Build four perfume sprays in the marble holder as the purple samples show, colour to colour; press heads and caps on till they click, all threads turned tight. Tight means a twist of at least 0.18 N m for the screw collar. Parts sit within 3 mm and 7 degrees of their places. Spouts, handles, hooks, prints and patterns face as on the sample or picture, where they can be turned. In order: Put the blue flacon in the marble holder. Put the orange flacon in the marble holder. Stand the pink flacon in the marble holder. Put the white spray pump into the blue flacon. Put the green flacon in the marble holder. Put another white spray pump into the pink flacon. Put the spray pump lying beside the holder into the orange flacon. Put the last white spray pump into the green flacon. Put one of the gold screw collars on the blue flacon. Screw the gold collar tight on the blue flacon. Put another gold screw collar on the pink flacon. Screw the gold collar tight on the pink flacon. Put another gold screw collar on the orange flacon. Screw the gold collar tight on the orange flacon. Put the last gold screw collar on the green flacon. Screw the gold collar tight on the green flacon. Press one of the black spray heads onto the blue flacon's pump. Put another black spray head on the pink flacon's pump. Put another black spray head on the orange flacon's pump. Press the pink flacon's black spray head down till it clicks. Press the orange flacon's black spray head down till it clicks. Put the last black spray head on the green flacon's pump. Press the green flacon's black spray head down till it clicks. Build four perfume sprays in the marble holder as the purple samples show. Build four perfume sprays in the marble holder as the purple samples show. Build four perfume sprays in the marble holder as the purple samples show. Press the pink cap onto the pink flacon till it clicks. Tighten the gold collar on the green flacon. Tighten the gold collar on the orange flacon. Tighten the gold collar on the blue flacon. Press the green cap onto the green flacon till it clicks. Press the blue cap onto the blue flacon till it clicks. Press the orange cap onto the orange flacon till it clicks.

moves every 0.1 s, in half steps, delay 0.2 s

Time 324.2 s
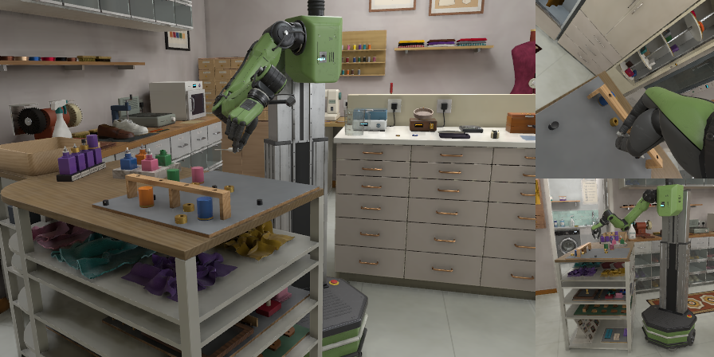C514 R478553566469594510453493412001t515535624i516556625m506545566r490538561e465532642

R499500502 B500500466
B500500458
R499500502 B500500450
B500500443
B500500437
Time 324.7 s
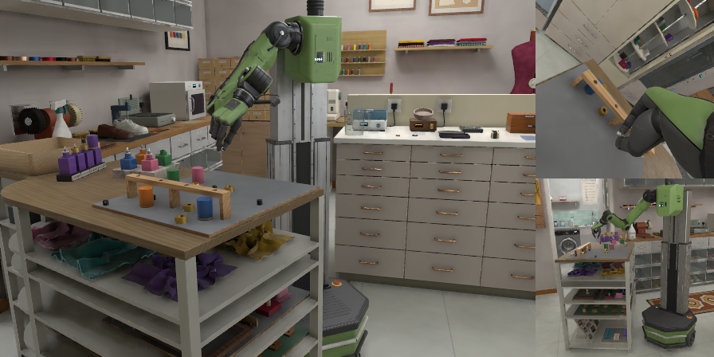C514 R464553573470594513445493417001t515535624i516556625m506545566r490538561e458532649

R499500502 B500500431
B500500426
B500500421
B500500418
B500500415
